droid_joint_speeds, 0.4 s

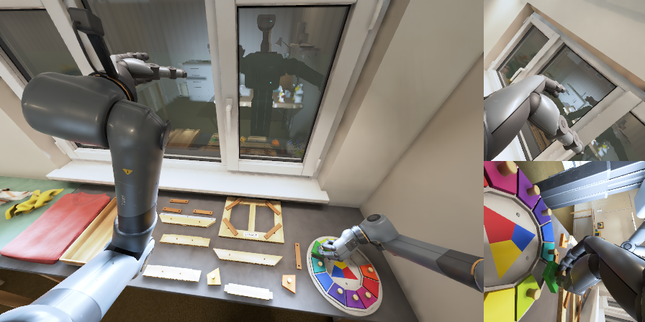R joints 27 73 -74 69 -30 68 -8, 424 -331 74, 40 48 -78, -75 67 3, 7, tips 16 33 123, 24 56 125, 6 56 124, -14 43 57. L joints 40 16 -9 138 -12 -91 105, 544 182 705, 85 -52 -8, -52 -85 -10, 96, tips 17 13 122, 29 -106 123, 6 -107 125, -18 -107 121. Torso joints 744. Base. Camera 136 0 770, 78 1 -63, 1 -100 0

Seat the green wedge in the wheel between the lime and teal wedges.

[0.00, -0.04, -0.01, -0.05, 0.00, 0.01, -0.03, 1.00, -0.001, -0.014, 0.005, 0.000, 0.008, 0.002, 0.000, 0.008, 0.005, 0.000, 0.000, 0.000, 0.00, 0.00, 0.00, -0.01, 0.00, 0.00, 0.00, 0.00, 0.000, 0.000, 0.000, 0.000, 0.000, 0.000, 0.000, 0.000, 0.000, 0.000, 0.000, 0.000, 0.000, 0.000, 0.000, 0.000]
